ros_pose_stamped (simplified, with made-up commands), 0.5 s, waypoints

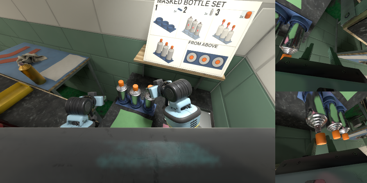R 435 -75 230, 64 32 -69, -45 89 0, 32. L 422 235 155, 70 0 -72, 0 100 0, 50. Base. Camera 85 0 637, 63 0 -78, 0 -100 0
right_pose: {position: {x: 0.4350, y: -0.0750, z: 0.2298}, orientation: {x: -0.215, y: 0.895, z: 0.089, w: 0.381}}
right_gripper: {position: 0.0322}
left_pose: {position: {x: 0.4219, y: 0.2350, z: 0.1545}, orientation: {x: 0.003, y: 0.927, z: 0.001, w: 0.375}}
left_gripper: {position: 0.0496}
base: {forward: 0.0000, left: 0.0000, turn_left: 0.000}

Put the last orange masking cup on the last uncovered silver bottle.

right_pose: {position: {x: 0.4321, y: -0.0789, z: 0.2274}, orientation: {x: -0.214, y: 0.895, z: 0.088, w: 0.381}}
right_gripper: {position: 0.0274}
left_pose: {position: {x: 0.4218, y: 0.2351, z: 0.1546}, orientation: {x: 0.003, y: 0.927, z: 0.001, w: 0.375}}
base: {forward: -0.0002, left: 0.0001, turn_left: 0.000}
